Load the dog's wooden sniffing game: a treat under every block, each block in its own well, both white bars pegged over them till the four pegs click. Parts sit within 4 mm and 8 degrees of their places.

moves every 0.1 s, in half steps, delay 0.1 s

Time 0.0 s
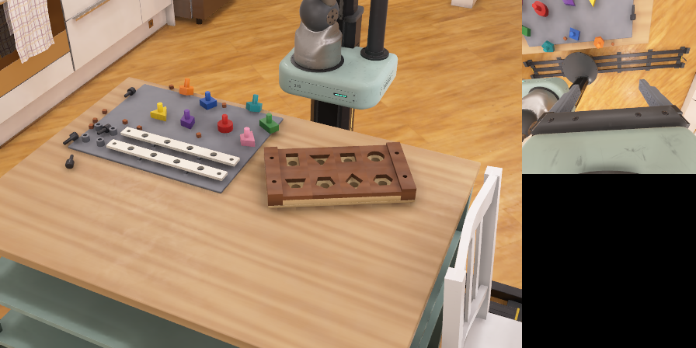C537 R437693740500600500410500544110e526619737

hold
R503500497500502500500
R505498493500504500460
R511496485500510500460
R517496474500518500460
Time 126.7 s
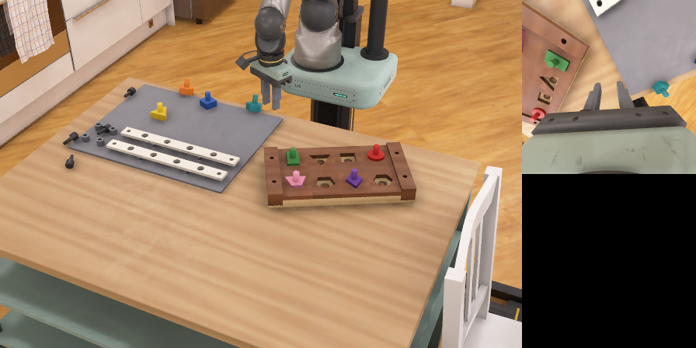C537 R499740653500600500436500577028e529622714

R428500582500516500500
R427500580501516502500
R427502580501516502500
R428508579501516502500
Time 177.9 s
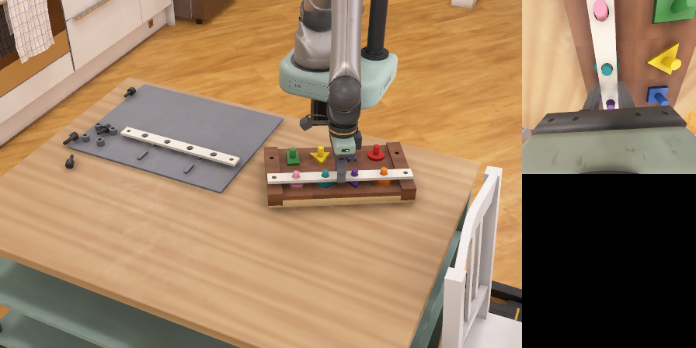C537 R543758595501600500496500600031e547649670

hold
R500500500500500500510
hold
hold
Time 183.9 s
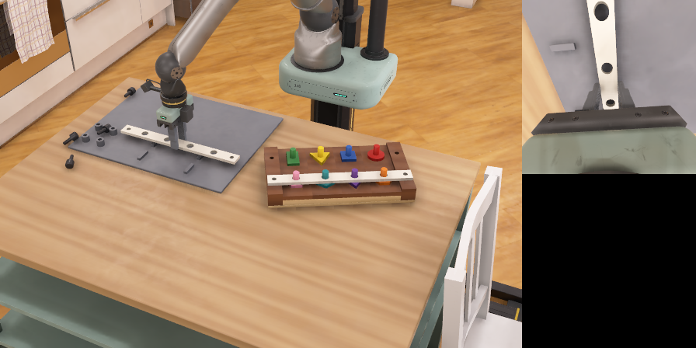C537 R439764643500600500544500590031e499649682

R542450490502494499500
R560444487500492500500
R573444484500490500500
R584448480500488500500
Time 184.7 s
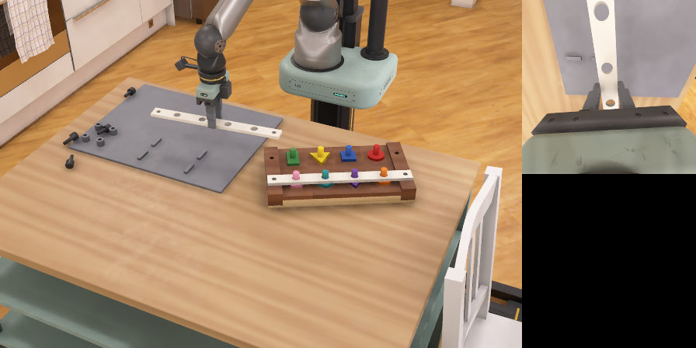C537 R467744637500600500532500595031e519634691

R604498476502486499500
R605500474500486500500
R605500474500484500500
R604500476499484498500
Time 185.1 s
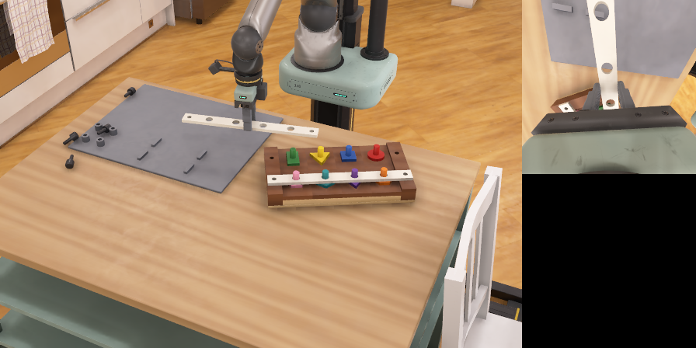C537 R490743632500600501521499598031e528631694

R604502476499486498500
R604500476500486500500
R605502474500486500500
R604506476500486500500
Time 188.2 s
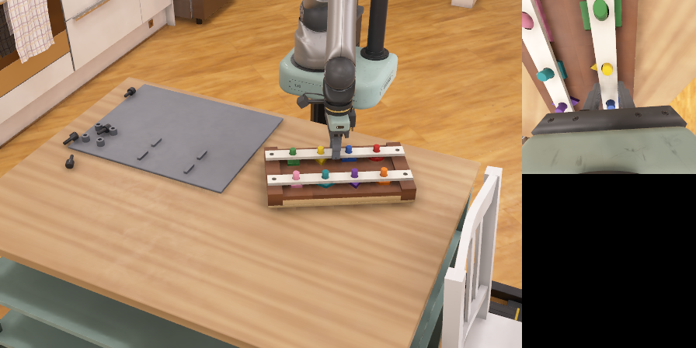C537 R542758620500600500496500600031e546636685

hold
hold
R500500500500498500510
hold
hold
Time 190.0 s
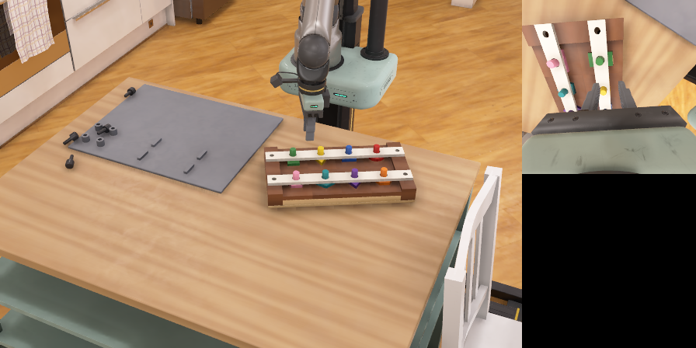C537 R522745624497600499493501600034e540630694

R395494523500494506500
R396496524500496506500
R397498522500496506500
R397500522500496506500
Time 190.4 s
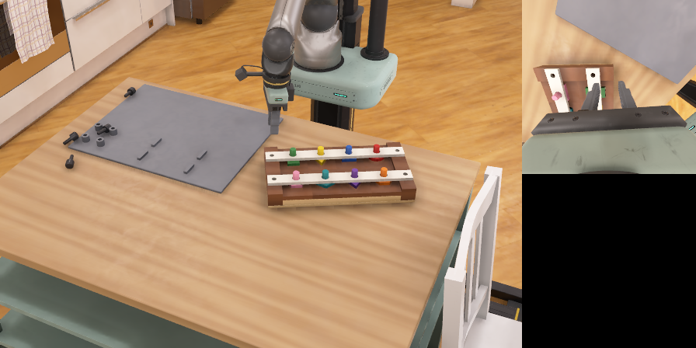C537 R499743629494600498489501599034e533629696

R398502523498496504500
R398500523498496504500
R397498521500496506500
R397500521500496506500
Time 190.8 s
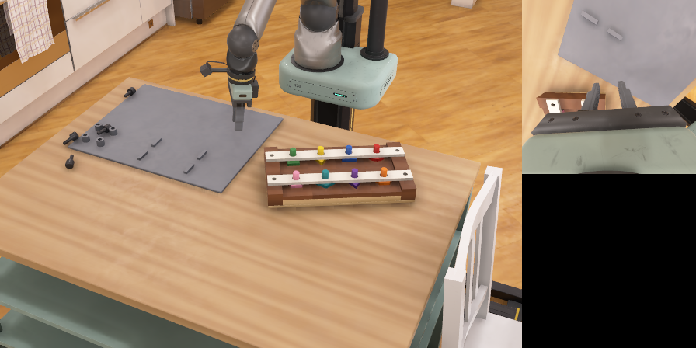C537 R476743634490599497486502599034e525630695

R398500523500494506500
R396500524498494507500
R397500521
R397500522498496504500
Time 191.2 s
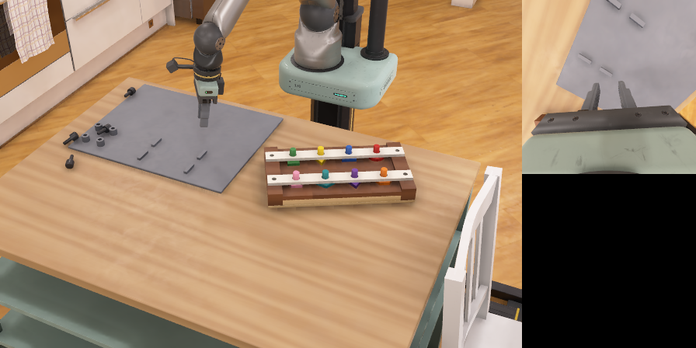C537 R454743639486599496482502598034e515633694

R397500521500494506500
R398500523500496506500
R398500523500496506500
R397500521498496507500
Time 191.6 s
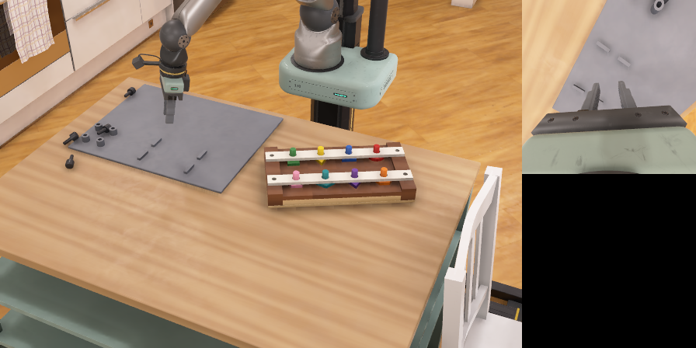C537 R431743644484599495479501598034e504638693

R395500523498496507500
R396500524500496506500
R398500523500494506500
R397502521500494506500
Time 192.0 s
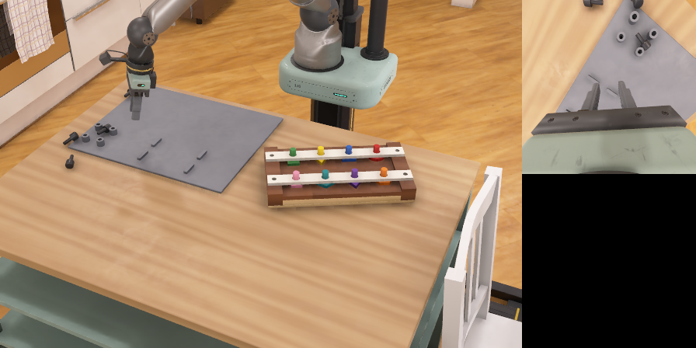C537 R408743649480598494475501597034e491645693

R398506520498496504500
R399514522498496504500
R402522522500496506500
R407530521500496506500
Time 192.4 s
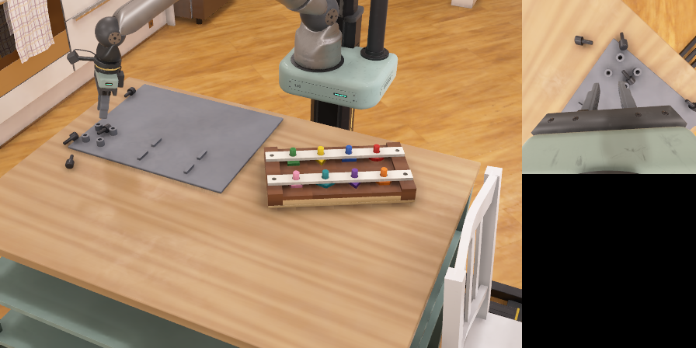C537 R385745653477597492472501596034e477656695

R417534517500496506500
R431532515500498506500
R450524509498498504500
R468514506
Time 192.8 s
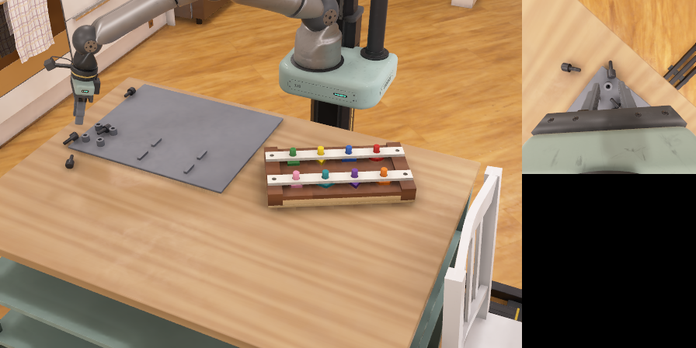C537 R369752657474596492469500595034e465672696

R484506503
hold
R498500501
hold
R500500500
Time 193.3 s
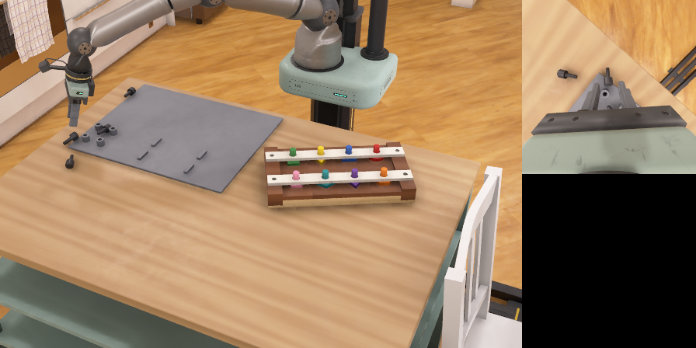C537 R365754657474596491469500595034e462677697

R502502499
R500504497
R499510498501500502500
R499516498
R500524497
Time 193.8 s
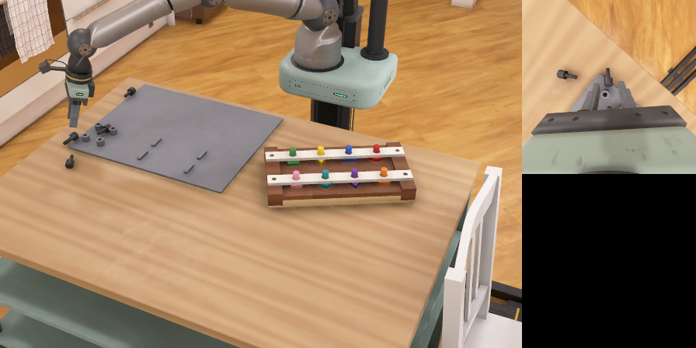C537 R365755657473596491469500595034e462677697

R500532497
R500534497
R500532500
R500526500
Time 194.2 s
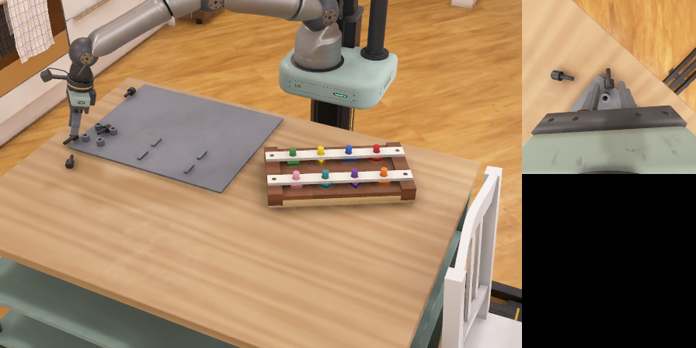C537 R365761656473596492469499595034e461680696

R500516500
R500508500
hold
hold
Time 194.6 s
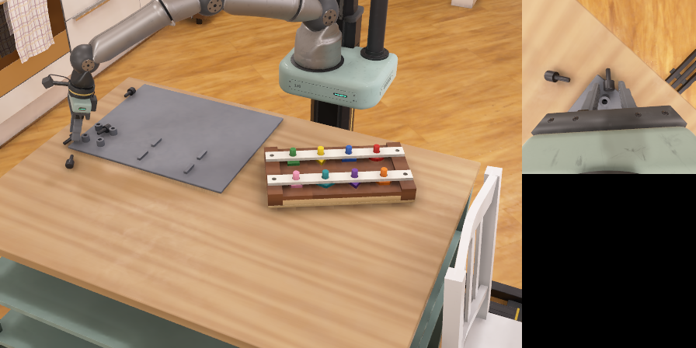C537 R365765656473596492469500595034e461682696

R500500500500500500466
hold
hold
hold
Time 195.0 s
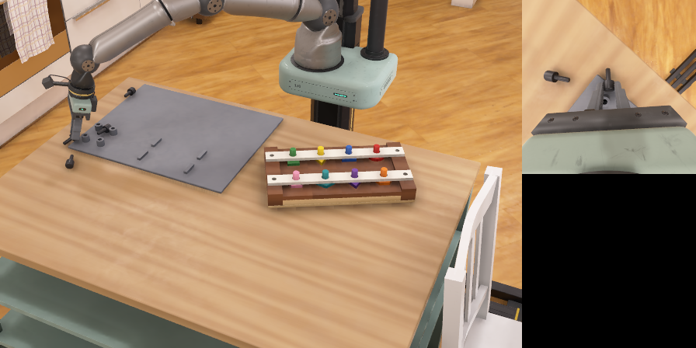C537 R365765656473596492469500595019e461682696

hold
R500496500
R500492500
R503482500
R507474496
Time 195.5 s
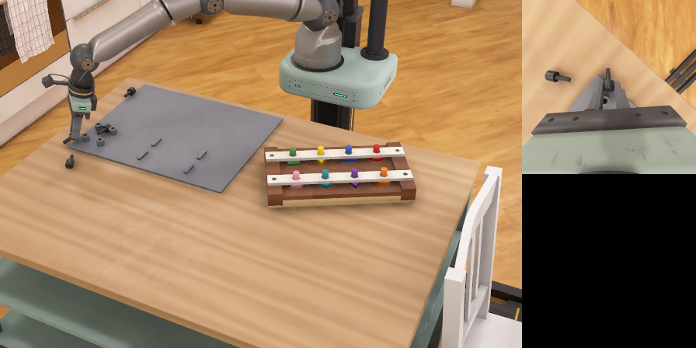C537 R365764657473596492469500595019e461681696

R519462491502500496500
R532452485502500493500
R548442476504500489500
R563440472504500486500
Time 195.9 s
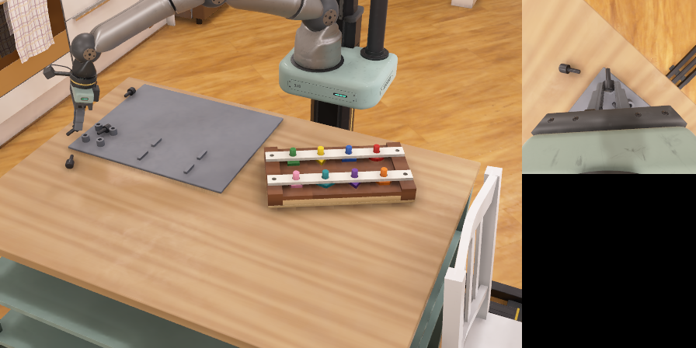C537 R371755654476597492469500595019e464676695

R572446466504500483500
R579450463505500482500
R586464459507500481500
R591476458507500481500
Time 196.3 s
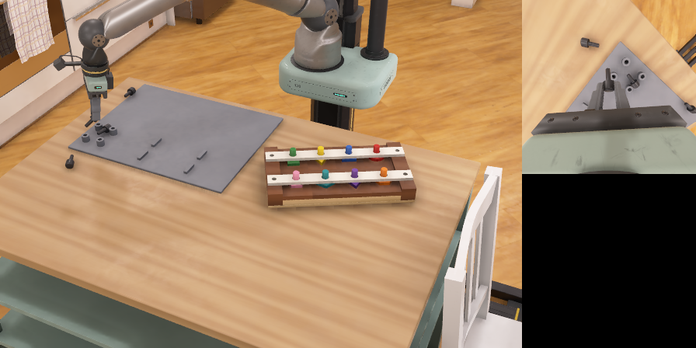C537 R387743647488599496469500595019e471667692

R592488457506500479500
R595494454506500479500
R598500454507500478500
R598500454507500478500
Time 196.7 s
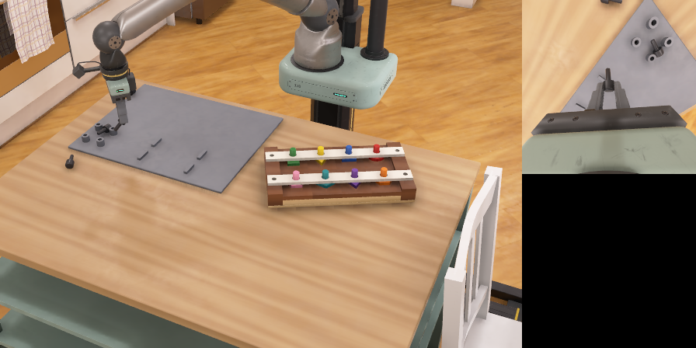C537 R408741637503600501469500595019e478662688

R596500455506500479500
R598498454506500479500
R598498454506502479500
R597500453507502478500
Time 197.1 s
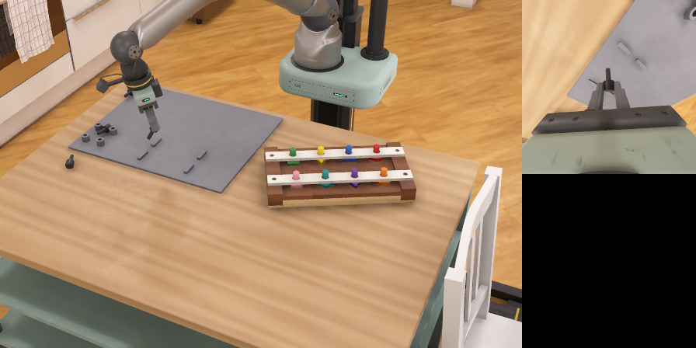C537 R430740627519598506469500595019e483661683

R597500455507500478500
R596500455506500479500
R598496454506500479500
R597496453506500479500
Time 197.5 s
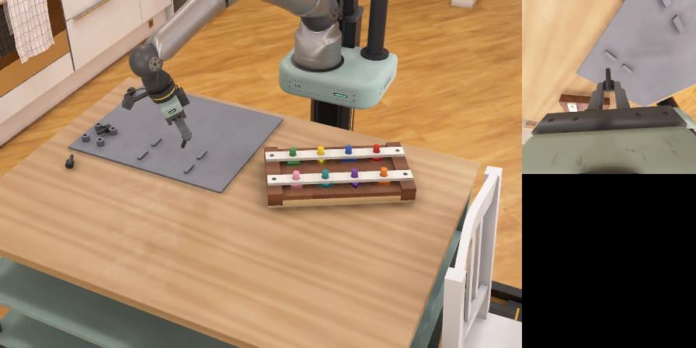C537 R451740617534593511470500595019e488662677

R595498454506500479500
R597498455507500478500
R597500453507500478500
R597502453506500479500
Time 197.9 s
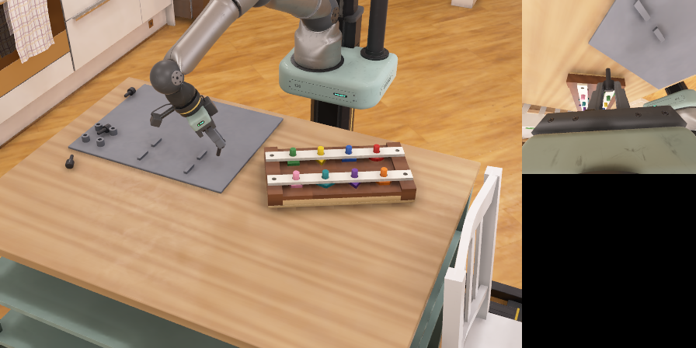C537 R472740607548586515470500595019e493666672

R597504455506500479500
R591506458506502479500
R578512461505502482500
R566518469504500486500
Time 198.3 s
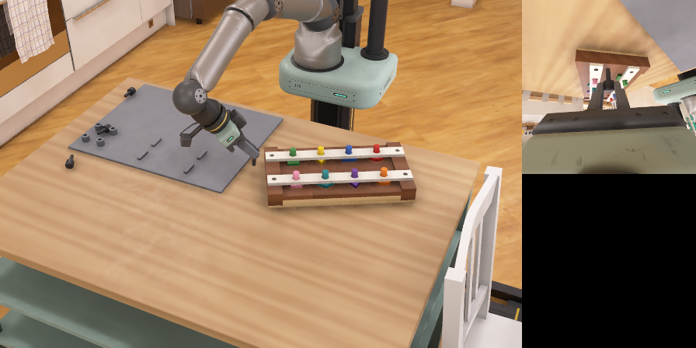C537 R493741598561577519470500596019e497672665

R547520478502500490500
R528520486502500493500
R513516494
R504512499
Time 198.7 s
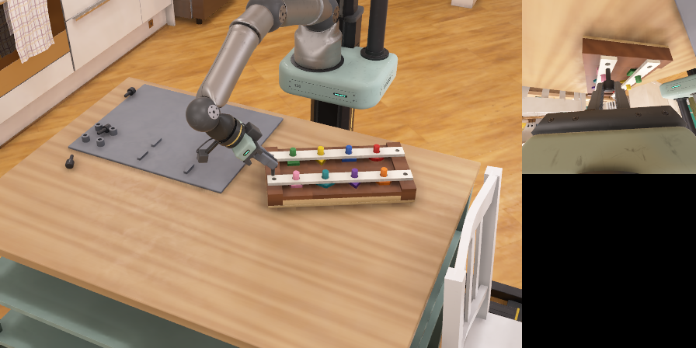C537 R502745593566572521470500595019e499678661

R500504500
hold
hold
hold
R498502501
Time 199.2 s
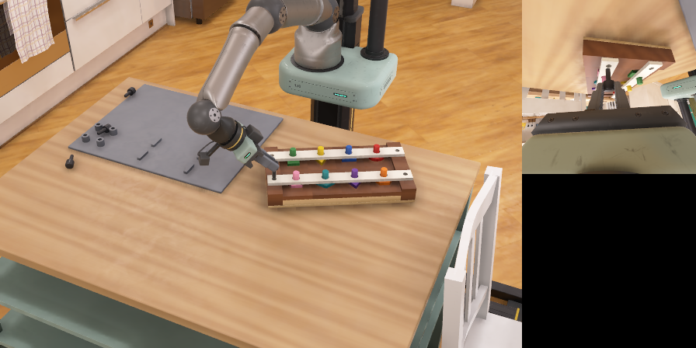C537 R502746593566572521470500595019e499679661

R500504503500500497500
R500506503
R500508503
R501510502
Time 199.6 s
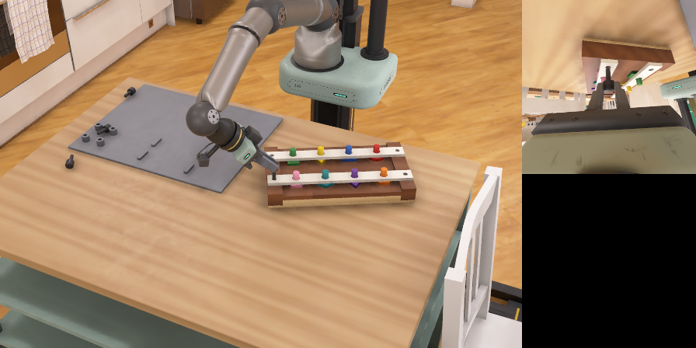C537 R502747594567571521470500595019e498679661

R500512500
R499512498
R500512500
R500512500
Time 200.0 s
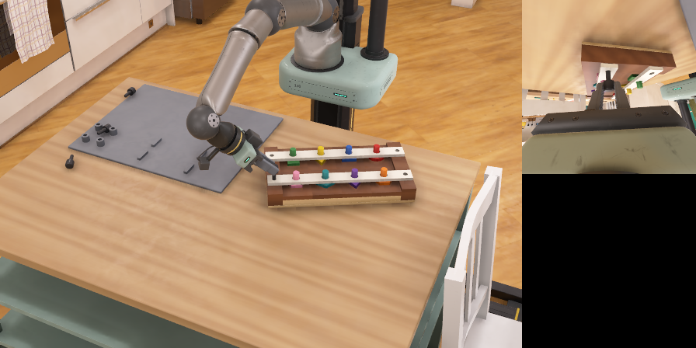C537 R502750594567571521470500595019e498680660

R500512500
R500512500
hold
hold
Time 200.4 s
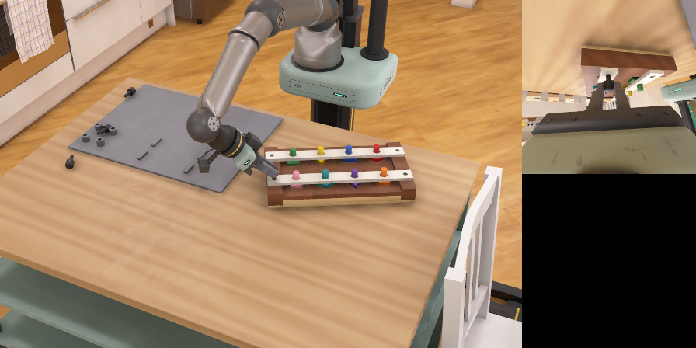C537 R502751594567571521470500595019e498681660

hold
R500508500
R500514500
R500518500
R500522500
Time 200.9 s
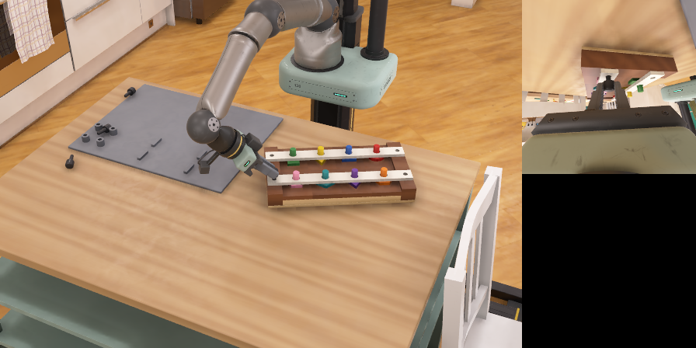C537 R502752594567571521470500595019e498682660

R500528500
R500532500501502502500
R500526500
R500526500
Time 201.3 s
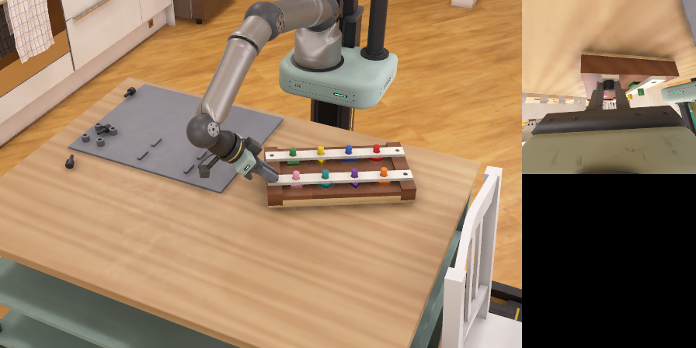C537 R502755594568570521470500596019e497684659

R500528500500500503500
R500530500
hold
hold
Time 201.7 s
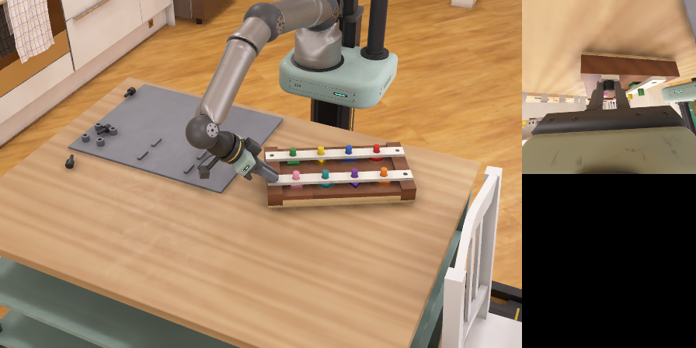C537 R502755594569570521470501596019e497685659

R500520500
R500512500
R500510500
hold
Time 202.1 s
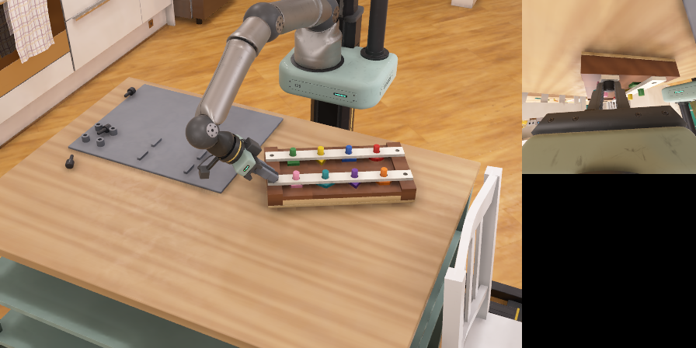C537 R502755594568570520471501596019e497684660

hold
R500506500501500502500
R500502500500500500510
hold
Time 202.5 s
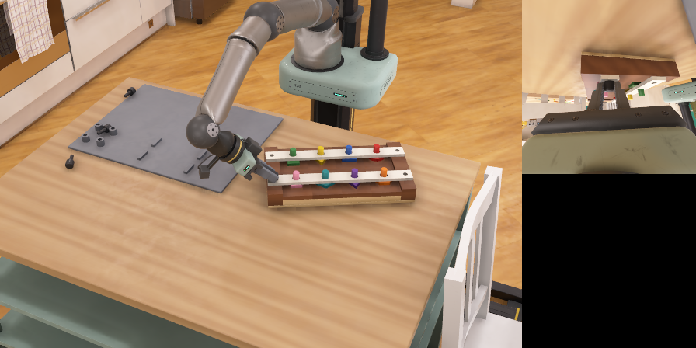C537 R502755594568570520471501596025e497684660

R500498500
R500494500
R500490500
R498484501
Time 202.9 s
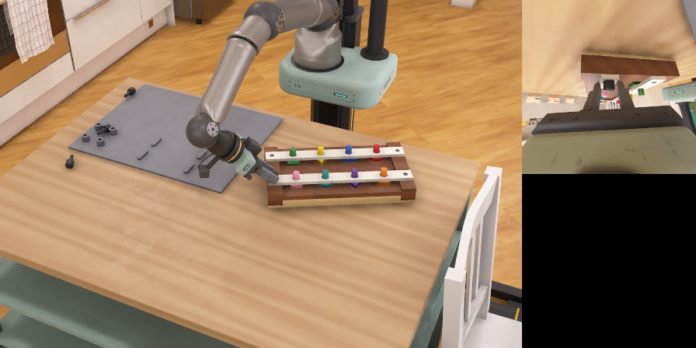C537 R502754594568570520471501596029e497683660

R497476503
R491470511497500503500
R481468524493498504500
R466474543488496508500
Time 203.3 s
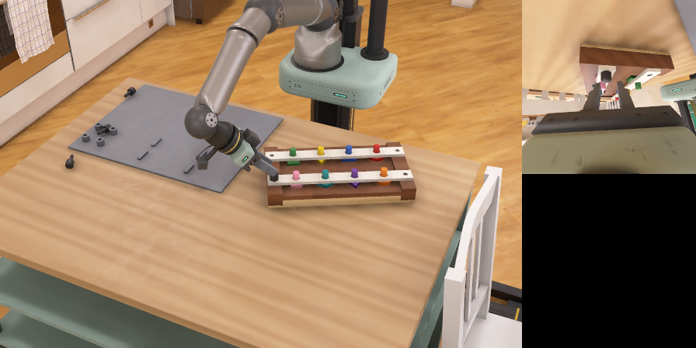C537 R501749596567572519470502595029e497679661

R452482558484494512505
R443488571479492516500
R434494579478492517500
R431496582476490518500
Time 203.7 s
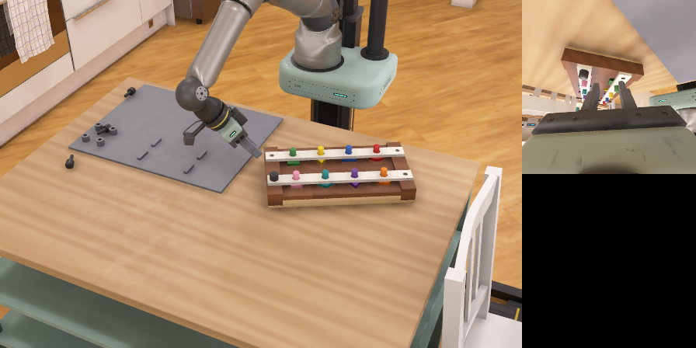C537 R490745609559580512465512593034e496663672

R431500585476490518500
R431502585477490520500
R429502583479490521500
R429502583479488521500
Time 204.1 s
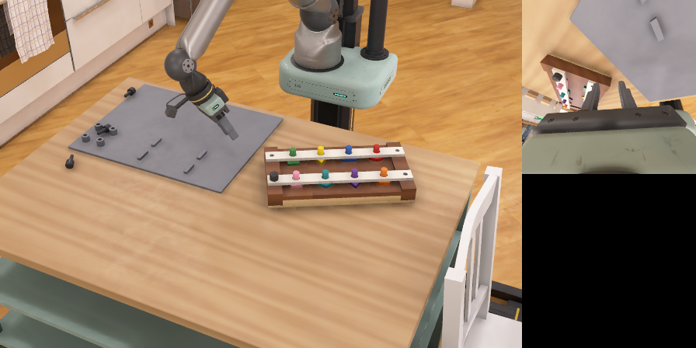C537 R474745627547588500456523587034e494648686

R431502585480488520500
R432500583480488520500
R431500582480488520500
R429500583482488521500
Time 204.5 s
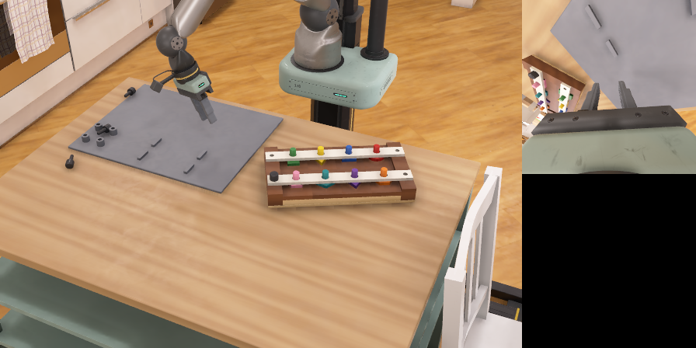C537 R459745646533594489445529578034e494639700

R429502583481488524500
R432500583481488524500
R432500583483488523500
R431500582483488523500
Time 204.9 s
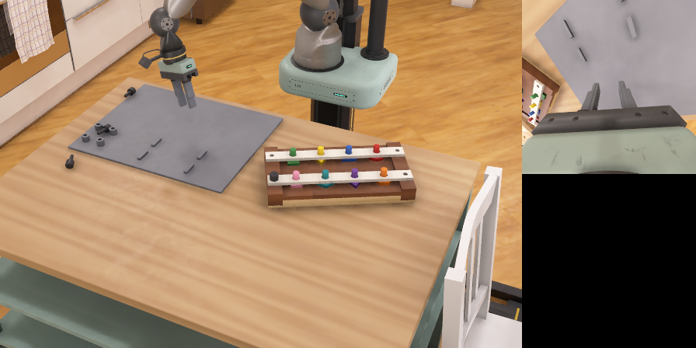C537 R443746664518596478433529568034e493634713

R429500583483488523500
R429500583484490524500
R431500585484490524500
R432500583484488524500
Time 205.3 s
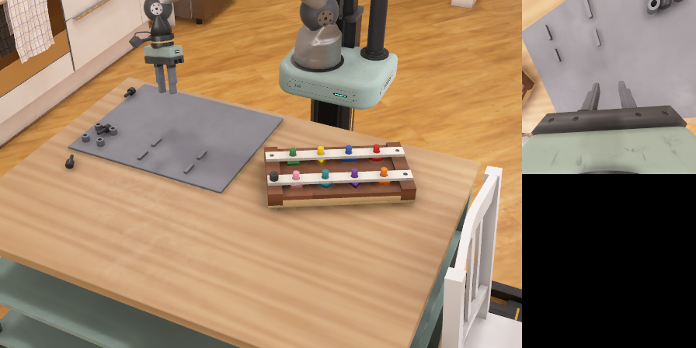C537 R428746682504594466423524559034e490632725

R432502583486488526500
R432508581486490526500
R432514581487490525500
R434524579488490526500
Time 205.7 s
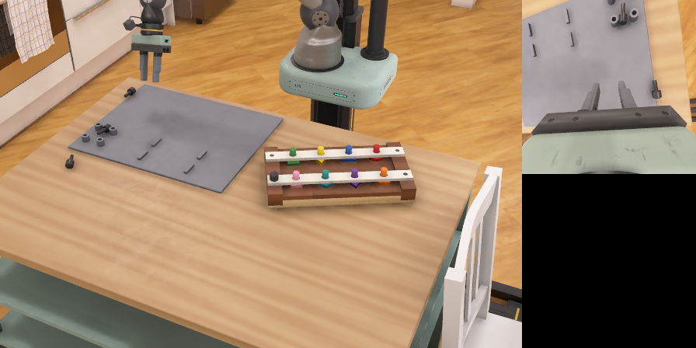C537 R413747700490589455414515550034e486634739

R438530575490490525500
R448532565492492521500
R457530551492494518500
R472522535495496512500
